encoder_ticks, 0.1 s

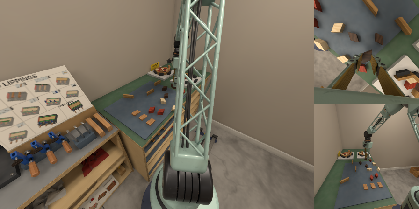R joints 58 30 102 0 48 -95, 433 -630 116, 1 -1 -100, 60 -80 1, 35. Torso joints 23. Base. Head -52 41. Camera 32 144 601, 47 -59 -66, -79 -62 0
2703,2388,3204,2053,2593,972,35,23,0,0,2048,1458,2515

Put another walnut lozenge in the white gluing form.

2730,2410,3140,2079,2628,830,29,23,0,0,2048,1458,2515
